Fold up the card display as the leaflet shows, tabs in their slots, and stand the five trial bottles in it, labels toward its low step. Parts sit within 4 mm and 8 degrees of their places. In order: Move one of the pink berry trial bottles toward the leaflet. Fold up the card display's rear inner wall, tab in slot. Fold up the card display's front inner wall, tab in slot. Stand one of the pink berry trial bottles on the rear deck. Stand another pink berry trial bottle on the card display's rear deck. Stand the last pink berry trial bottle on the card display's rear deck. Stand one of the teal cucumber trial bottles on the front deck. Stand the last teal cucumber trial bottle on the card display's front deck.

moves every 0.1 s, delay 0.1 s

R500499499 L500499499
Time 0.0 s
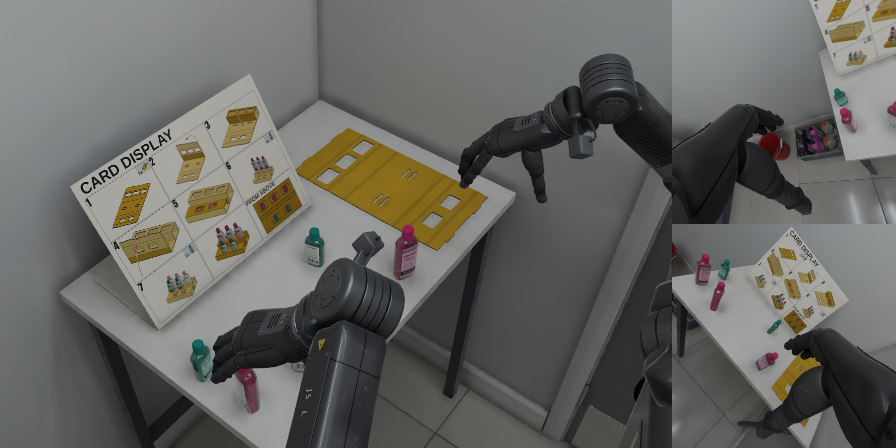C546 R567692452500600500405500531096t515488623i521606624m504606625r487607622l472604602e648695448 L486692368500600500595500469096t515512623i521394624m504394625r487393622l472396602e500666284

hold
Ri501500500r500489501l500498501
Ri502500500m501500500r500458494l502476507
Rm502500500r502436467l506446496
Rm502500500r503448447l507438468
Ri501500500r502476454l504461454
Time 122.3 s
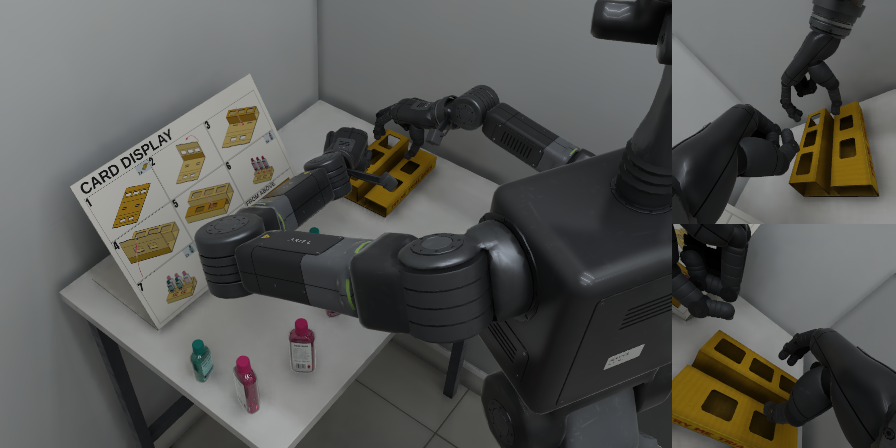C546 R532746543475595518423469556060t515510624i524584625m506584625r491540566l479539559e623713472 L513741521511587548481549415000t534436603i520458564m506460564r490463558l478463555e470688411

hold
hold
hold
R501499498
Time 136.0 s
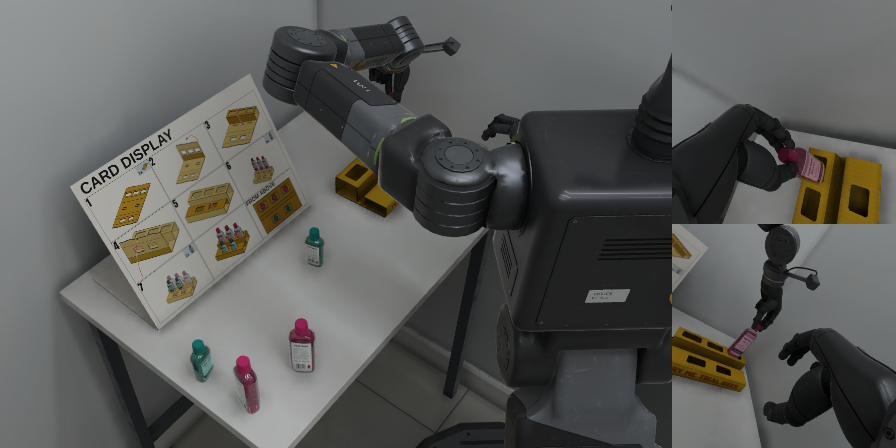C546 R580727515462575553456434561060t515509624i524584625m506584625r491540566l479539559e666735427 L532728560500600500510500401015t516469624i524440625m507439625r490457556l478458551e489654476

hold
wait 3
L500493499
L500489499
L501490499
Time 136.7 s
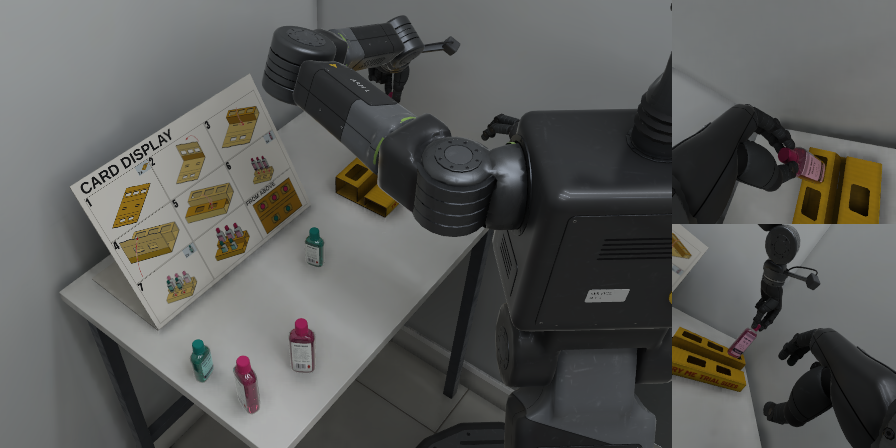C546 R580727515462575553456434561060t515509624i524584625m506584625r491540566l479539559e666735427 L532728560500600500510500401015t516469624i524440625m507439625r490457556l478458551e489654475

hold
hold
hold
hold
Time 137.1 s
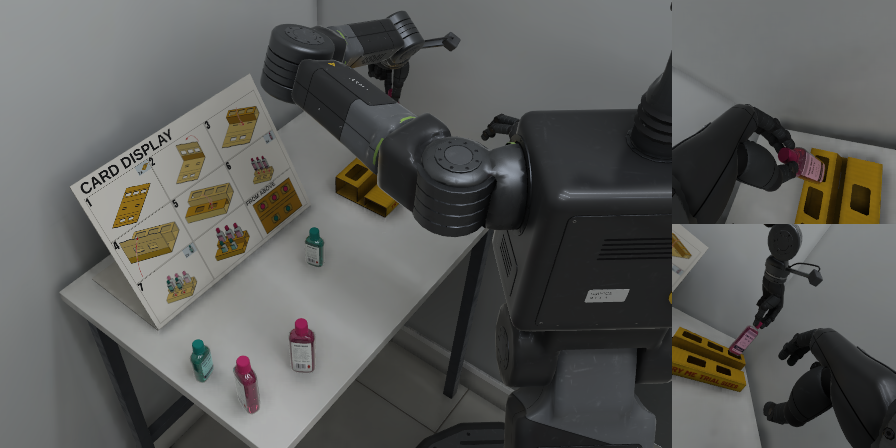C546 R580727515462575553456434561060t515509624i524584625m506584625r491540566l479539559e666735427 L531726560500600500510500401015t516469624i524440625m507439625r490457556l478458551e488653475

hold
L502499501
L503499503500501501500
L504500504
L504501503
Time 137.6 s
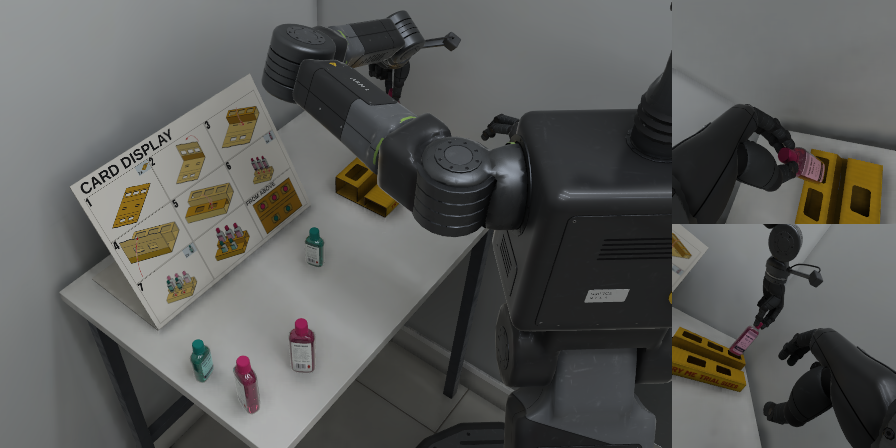C546 R580727515462575553456434561060t515509624i524584625m506584625r491540566l479539559e666735427 L532726561500600500510500400015t516469624i524440625m507439625r490457556l478458551e489653476

L503503501
L501504500
L500504499
L501504499
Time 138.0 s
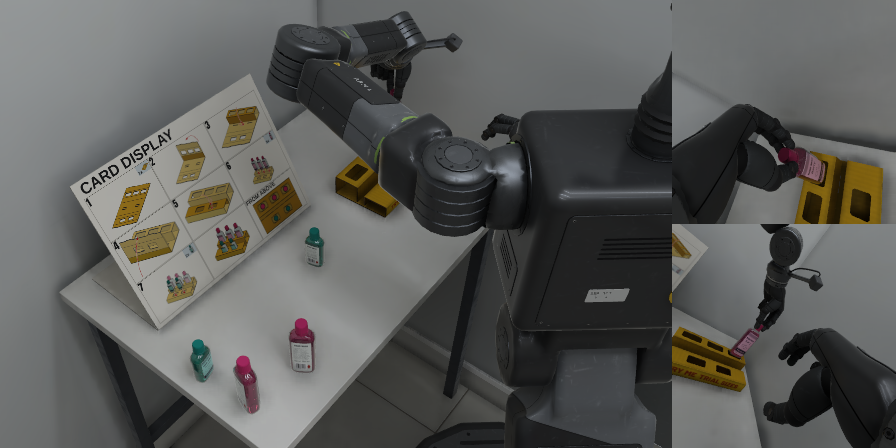C546 R580727515462575553456434561060t515509624i524584625m506584625r491540566l479539559e666735427 L533728562500600500509500400015t516469624i524440625m507439625r490457556l478458551e490654477

L501504499
L501502499
hold
hold
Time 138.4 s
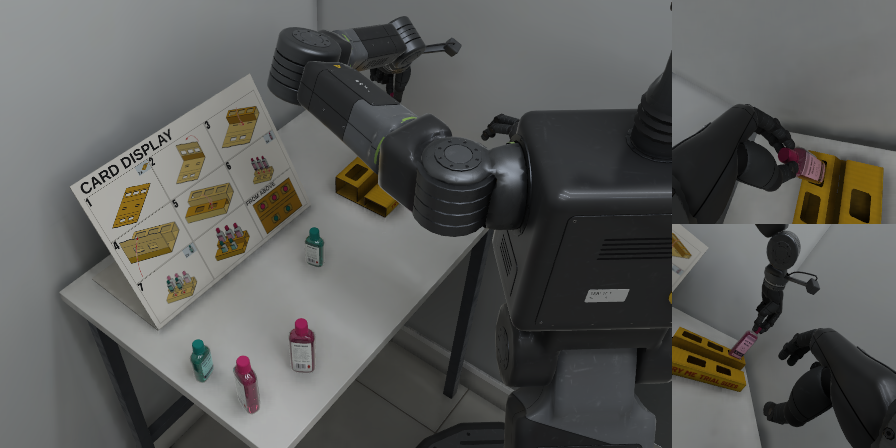C546 R580727515462575553456434561060t515509624i524584625m506584625r491540566l479539559e666735427 L532730562500600500509500400015t516469624i524440625m507439625r490457556l478458551e491656477

L501490498
L501483498
L501485499
L501493499
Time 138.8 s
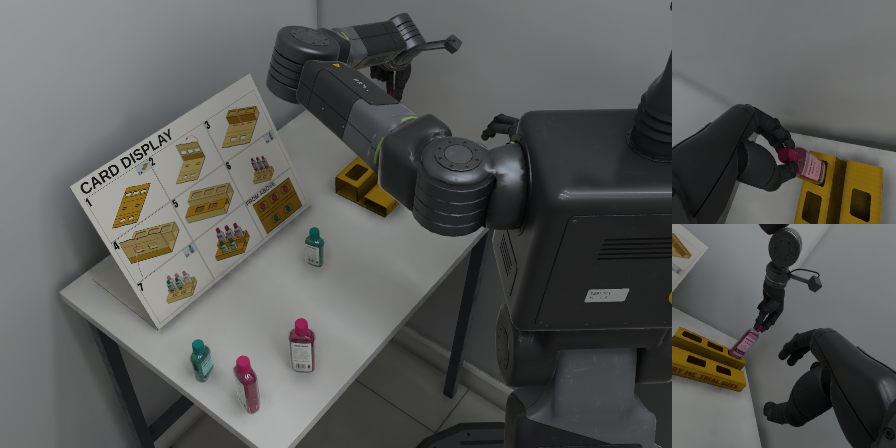C546 R580727515462575553456434561060t515509624i524584625m506584625r491540566l479539559e666735427 L533727562500600500509500400015t516469624i524440625m507439625r490457556l478458551e490654476

hold
hold
L500499498
L499500496
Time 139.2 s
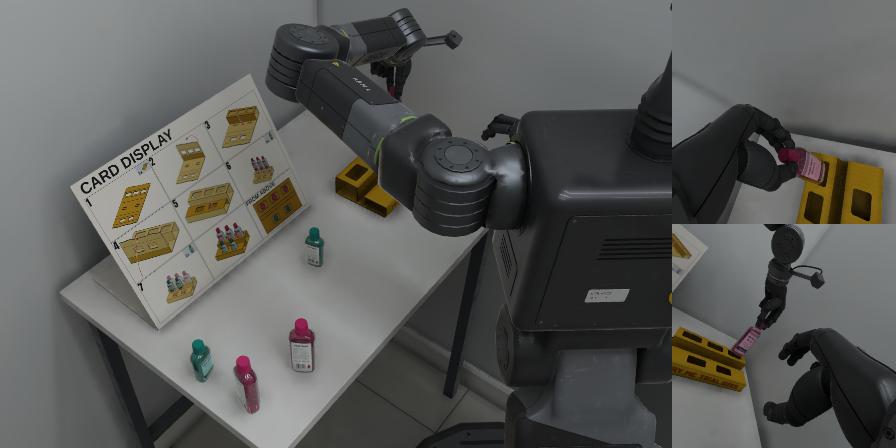C546 R580728515462575553456434561060t515509624i524584625m506584625r490540566l479539559e666735427 L533726562500600500509500400015t516469624i524440625m507439625r490457556l478458551e490654476

L498500494
L498501494
L499502496
L500504498
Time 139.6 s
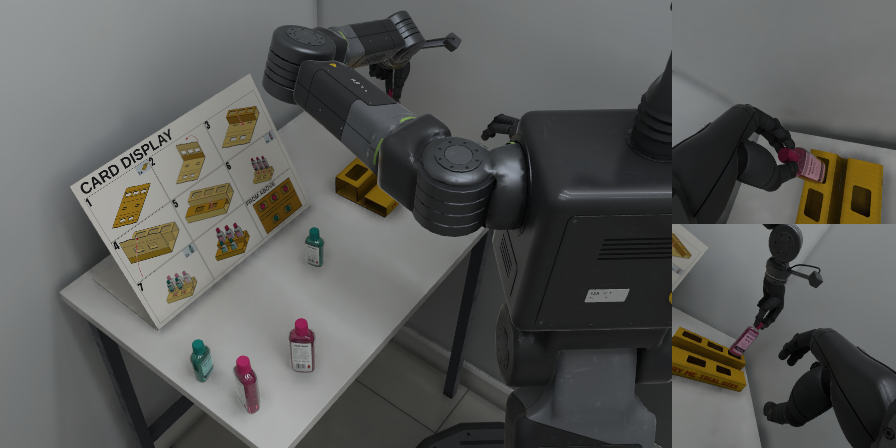C546 R580727515462575553456434561060t515509624i524584625m506584625r491540566l479539559e666735427 L532726561500600500509500400015t516469624i524440625m507439625r490457556l478458551e489654475

L501504499
L501504499e502501502
L501504499e502501502
L501498499e500501500
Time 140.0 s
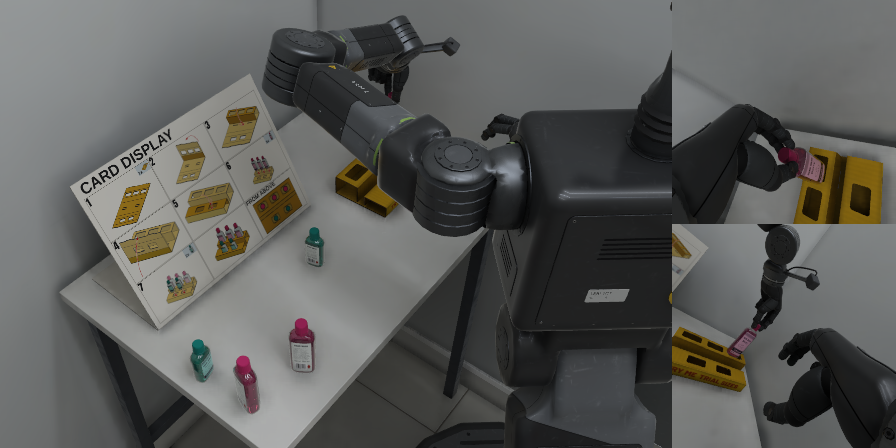C546 R580728515462575553456434561060t515509624i524584625m506584625r491540566l479539559e666735427 L532728560500600500509500400015t516469624i524440625m507439625r490457556l478458551e489655475

hold
hold
hold
hold
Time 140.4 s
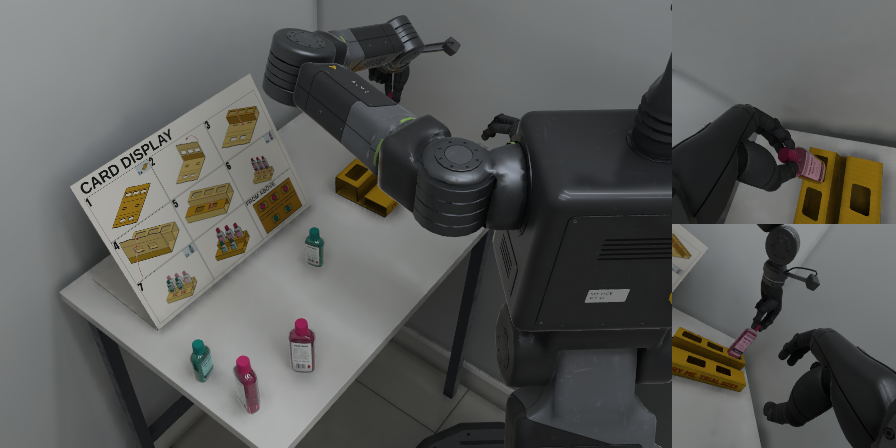C546 R580727515462575553456434561060t515509624i524584625m506584625r491540566l479539559e666735427 L532728560500600500509500400015t516469624i524440625m507439625r490457556l478458551e489655475

hold
L500498498501499499500
L500497497503498498500
L500497497505498497500
L501500497504499498500
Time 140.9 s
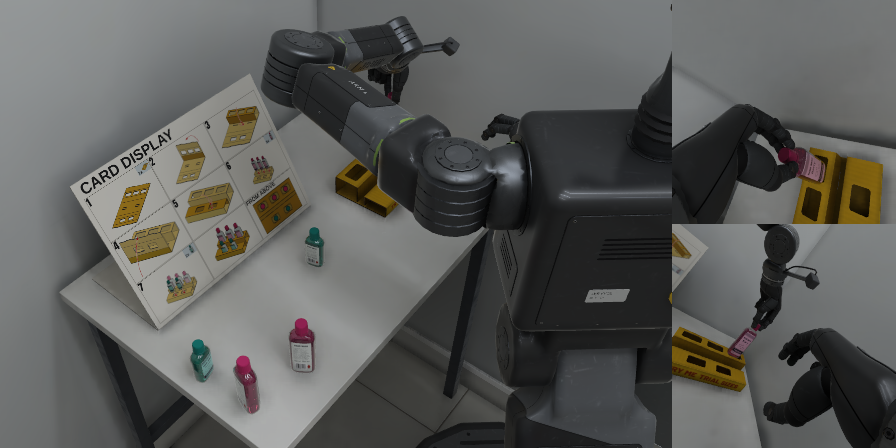C546 R580727515462575553456434561060t515509624i524584625m506584625r491540566l479539559e666735427 L531728560501600501511501401015t516469624i524440625m507439625r490457556l478458551e488655475

L501503498
L502504499
hold
hold
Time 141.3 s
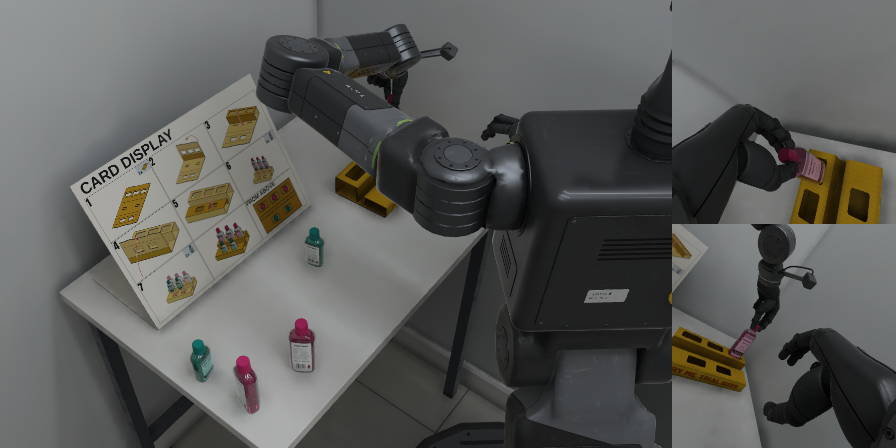C546 R580727515462575553456434561060t515509624i524584625m506584625r491540566l479539559e666735427 L531729560503600505512504401015t516469624i524440625m507439625r490457556l478458551e487657474

L501498499
hold
hold
L501507499
L501515499
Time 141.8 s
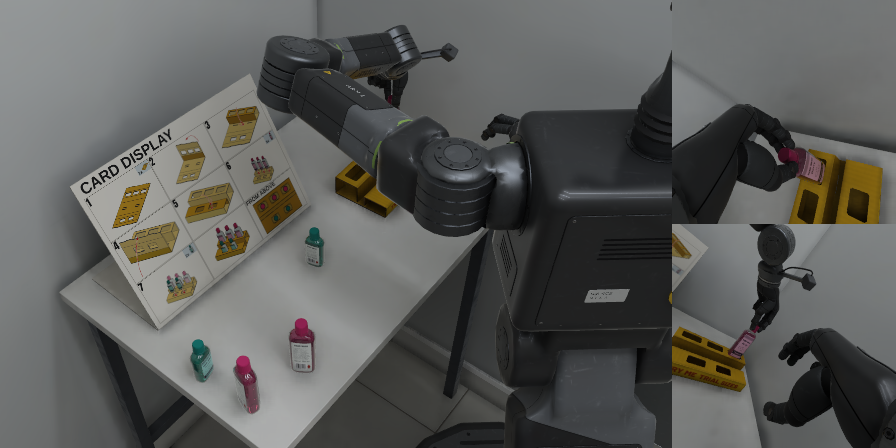C546 R580727515462575553456434561060t515509624i524584625m506584625r491540566l479539559e666735427 L532730560503600505512505401015t516469624i524440625m507439625r490457556l478458551e487657474

L501520499
L501517499
L501511499
L502506499t500492498i499505498m499505498
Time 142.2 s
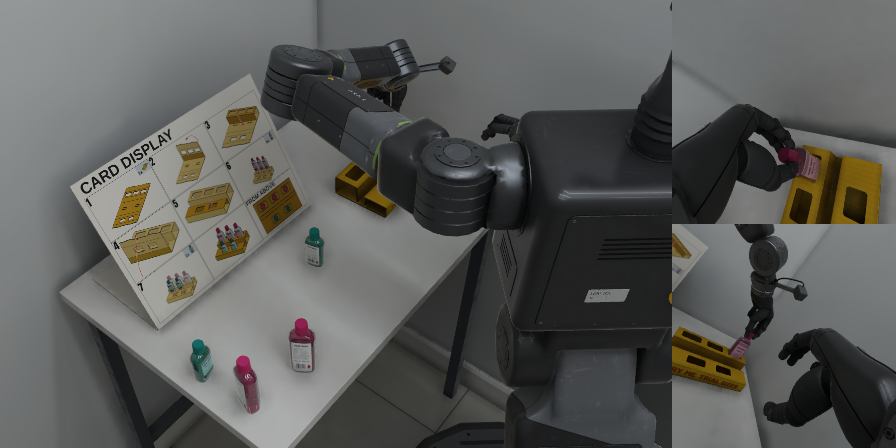C546 R580728515462575553456434561060t515509624i524584625m506584625r491540566l479539559e666735427 L532738560503600505512504401015t516469624i524440625m507439625r490457556l478458551e488661474

L501501499t500497499i500502499m500502499
Lt500501500i500499500m500499500
Lt500501500i500498500m501498500
Lt500501500i500497500m500498500
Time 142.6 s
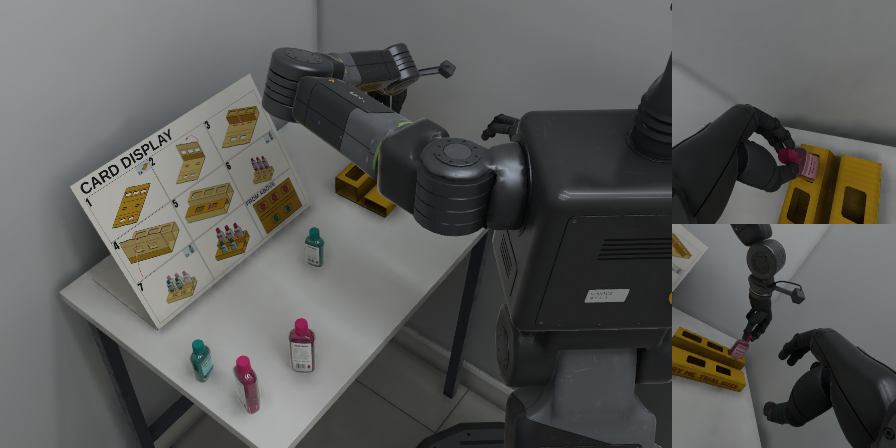C546 R580727515462575553456434561060t515509624i524584625m506584625r491540566l479539559e666735427 L532739560503600505512505401018t516471625i524439625m507438625r490457556l478458551e488662475

Lt500502500i500497500m500497500
Lt500505500i500493500m500494500r500501501l500501501
Lt500507500i500492500m500493500r500502504l500500503
Lt500504500r500501504l500501504
Lr500501507l501503504
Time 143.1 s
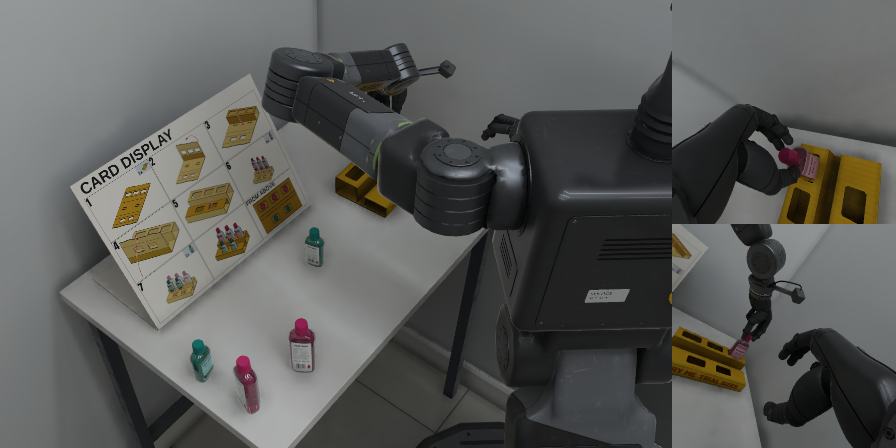C546 R580727515462575553456434561060t515509624i524584625m506584625r491540566l479539559e666735427 L532739560503600505512504401031t515476625i524431625m507431625r490459558l478459553e488662475

Ll501502505
Lr500501505
Lr500500502
Lr500500502l500500502
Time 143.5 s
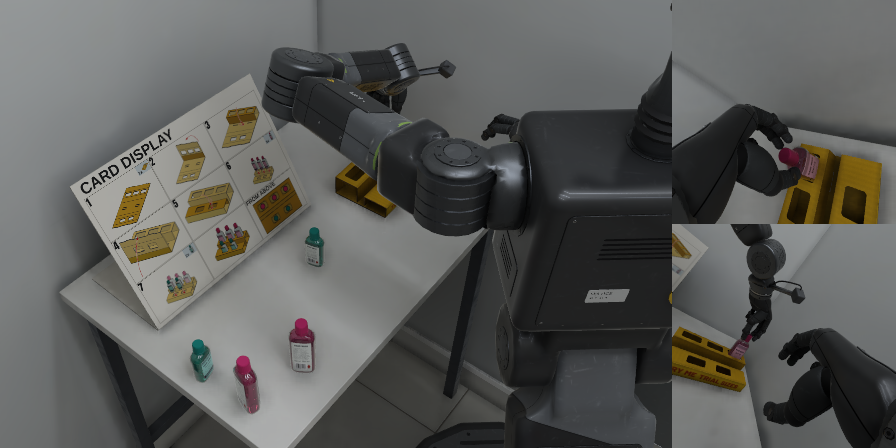C546 R580727515462575553456434561060t515509624i524584625m506584625r491540566l479539559e666735427 L532739560503600505512504401033t515477625i524429625m507430625r490460565l479461558e488662475

Lr500500501
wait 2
L492483495t500505500i500495500m500494500e492488495
L482468490t500506500i500494500e481480485
L470466479e470480473
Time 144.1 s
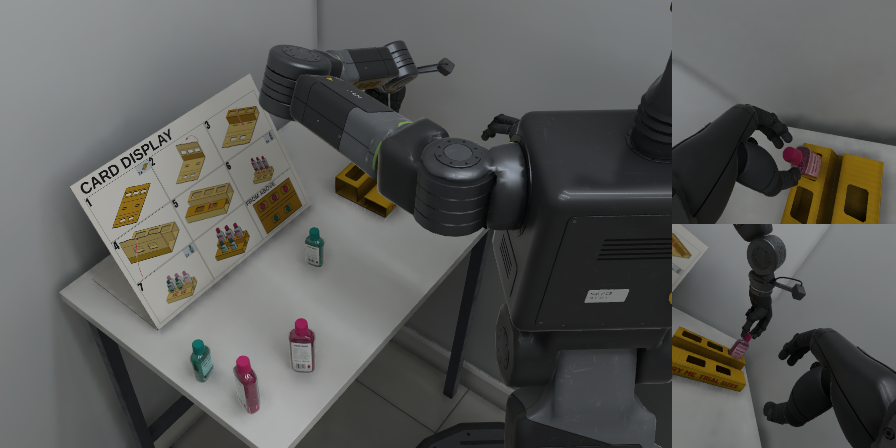C546 R580728515462575553456434561060t515509624i524584625m506584625r491540566l479539559e666735427 L529735559503600505512505401037t515479625i524427625m507427625r490460566l478461560e487661474

L465477468500501500500e465487464
L464488458e463492457
L467494454500501500500e467496456
L471499451
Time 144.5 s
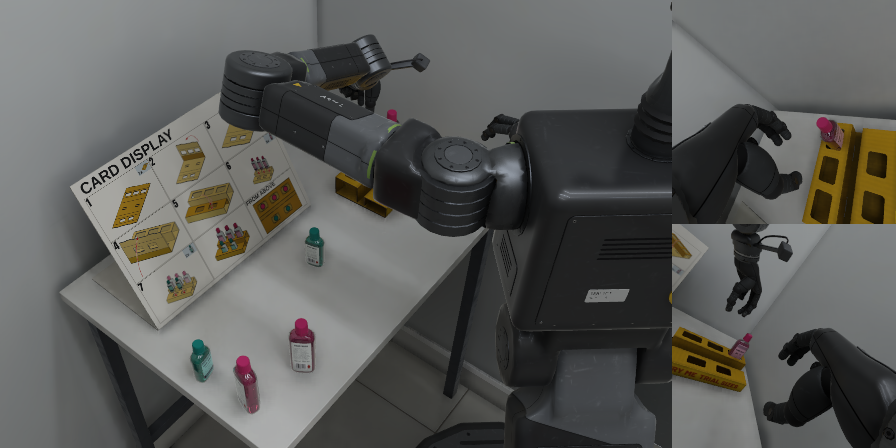C546 R580728515462575553456434561060t515509624i524584625m506584625r491540566l479539559e666735427 L516727545503600505511505401044t515483625i524423625m507424625r490460566l478461560e474655460

L474501450499501500500
L477503449
L478503448499501500500
L479504447500501500500
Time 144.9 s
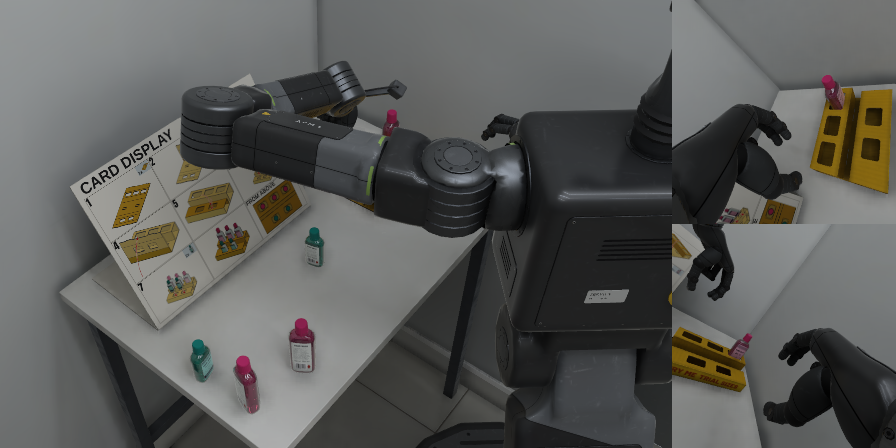C546 R580727515462575553456434561060t515509624i524584625m506584625r491540566l479539559e666735427 L505728525503600505510505401044t515483625i524423625m507424625r490460566l478461560e463655440

L480504447500501500500
L482505446499502500500
L484504446
L484504446499501501500
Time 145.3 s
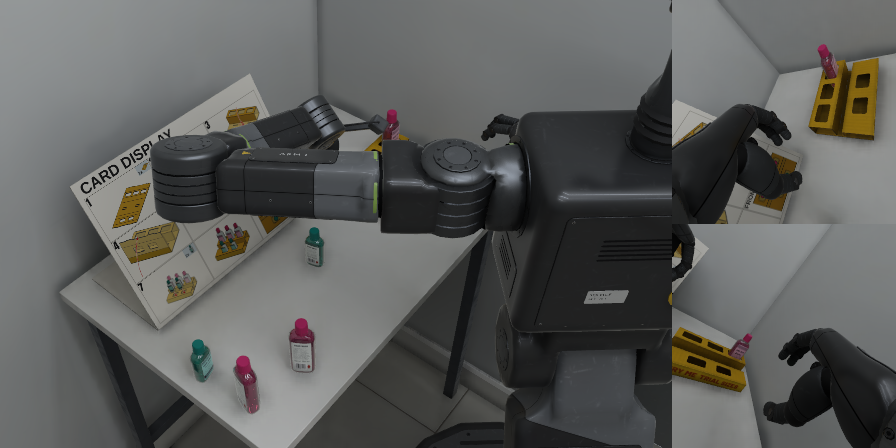C546 R580727515462575553456434561060t515509624i524584625m506584625r491540566l479539559e666735427 L497730503503600505508505400044t515483625i524423625m507424625r490460566l478461560e458657417

L484504446e508501435
L484504445499501500500e512500432
L485503446500502500500e517497433
L486502446e523488437
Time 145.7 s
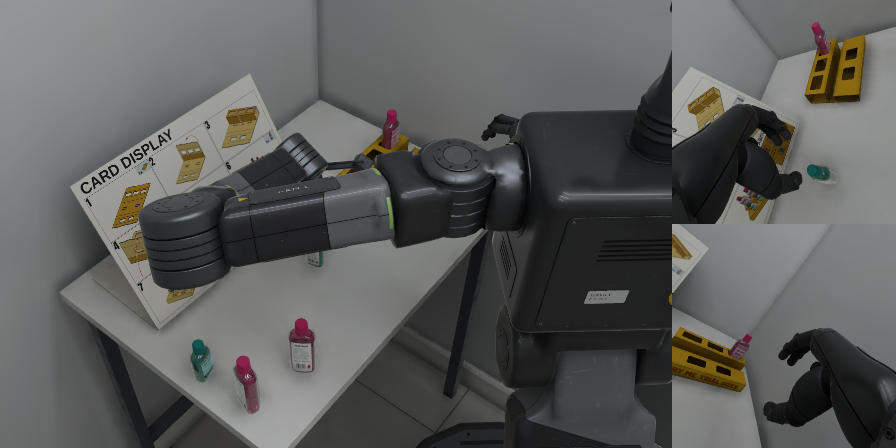C546 R580727515462575554456434561060t515509624i524584625m506584625r491540566l479539559e666735427 L491732481502600505506505400044t515483625i524423625m507424625r490460566l478461560e461657390

L486501446499501500500e526479444
L486500446499501500500e528468452
L486500446499502500500e529459462
L486499447499502500500e526447477
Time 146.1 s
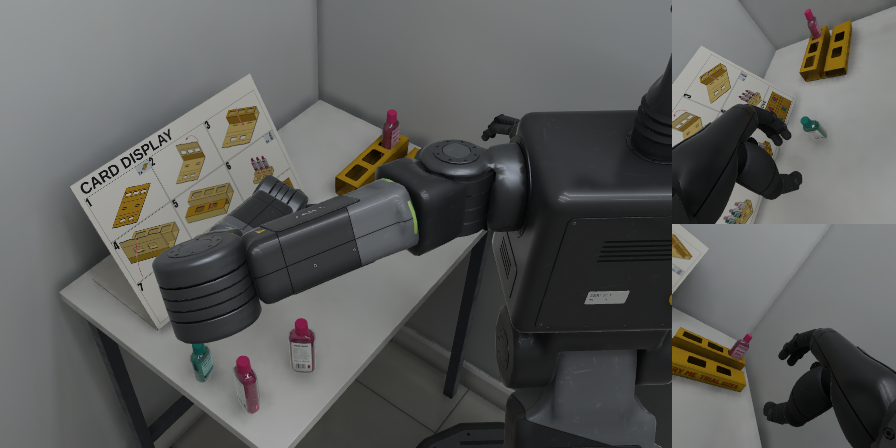C546 R580727514462575554456434561060t515509624i524584625m506584625r491540566l479539559e666735427 L485732458502600505505505400044t515483625i524423625m507424625r490460566l478461560e471650367

L486499447e521436496
L485497446499502501500e516428516
L486496446e511433529
L486494447499502500500e508446534
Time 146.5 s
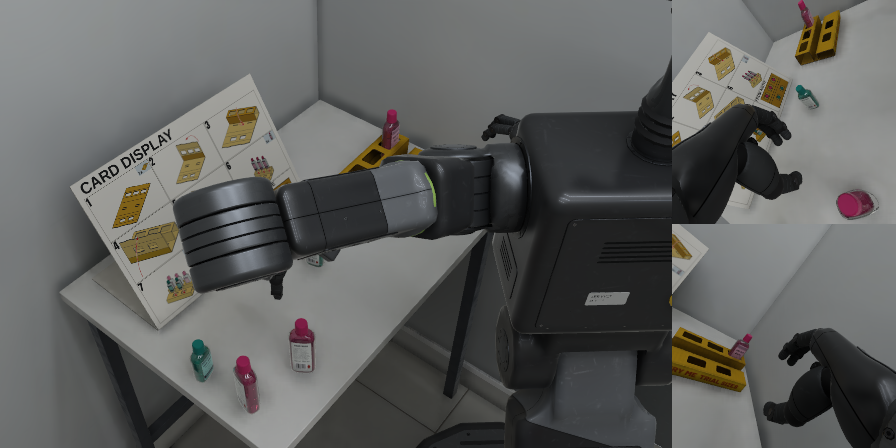C546 R580727514462575554456434561060t515509624i524584625m506584625r491540566l479539559e666735428 L480732439502600504502504400044t515483625i524423625m507424625r490460566l478461560e481626363

L485492447499502500500e507460529
L485491446498503500500e507472523
L485491448498504500500
L486496456498504501500
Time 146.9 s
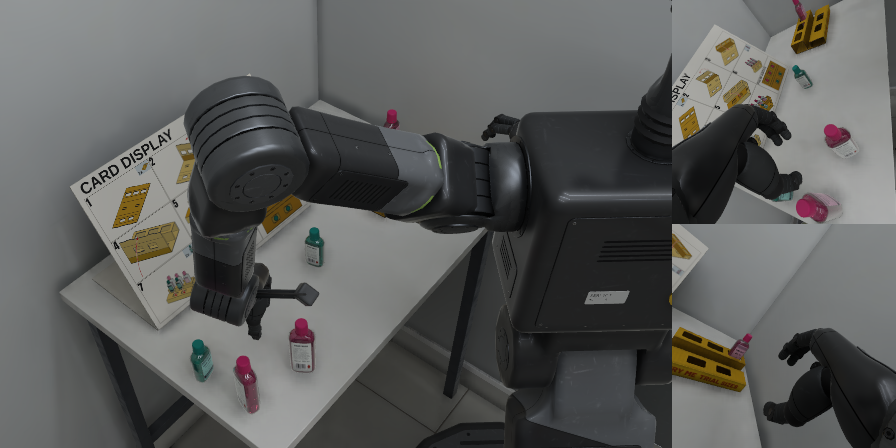C546 R580727515462575554456434561060t515509624i524584625m506584625r491540566l479539559e666735427 L473728414501600502499502400044t515483625i524423625m507424625r490460566l478461560e484608374

L488500466498504501500
L493502482
hold
hold
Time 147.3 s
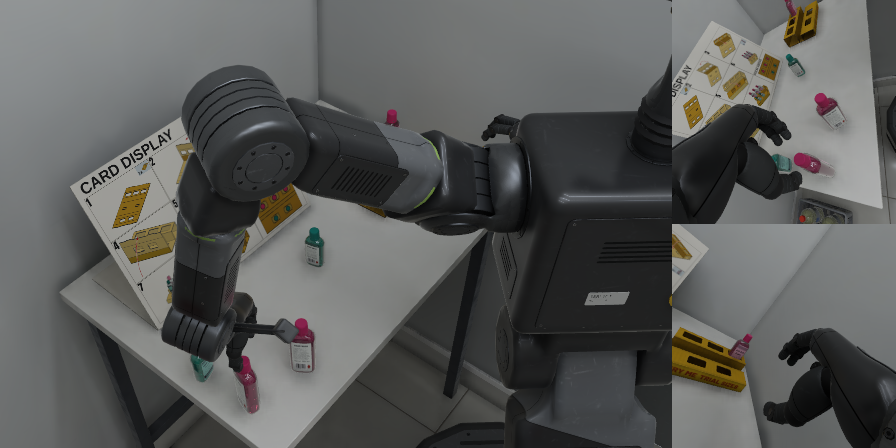C546 R580727514462575554456434561060t515509624i524584625m506584625r491540566l479539559e666735428 L468729402500600501494501400044t515483625i524423625m507424625r490460566l478461560e484606377

L501499501
hold
L500504501499500500500
L501513504
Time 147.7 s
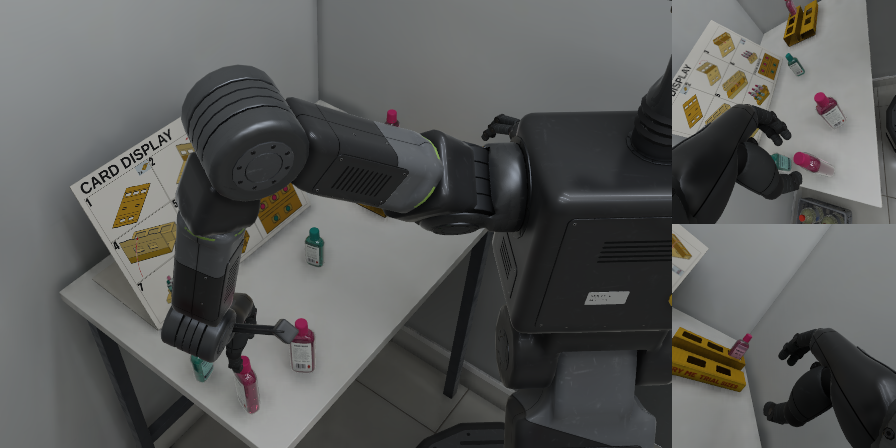C546 R580727515462575554456434561060t515509624i524584625m506584625r491540566l479539559e666735428 L468729402500600500494500400044t515483625i524423625m507424625r490460566l478461560e484607377

L501520505
L501522505
L500518503
L500512502
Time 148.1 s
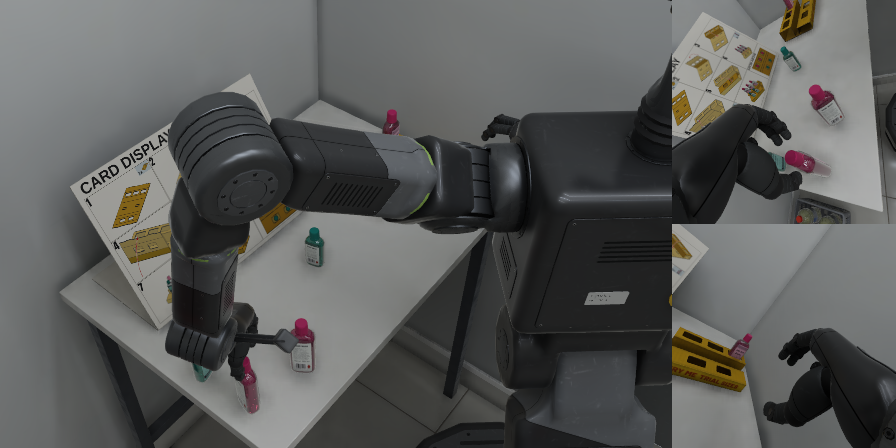C546 R580727515462575554456434561060t515509624i524584625m506584625r491540566l479539559e666735428 L468737403500600500494500400044t515483625i524423625m507424625r490460566l478461560e480613375

L502506501
L502502502
hold
hold
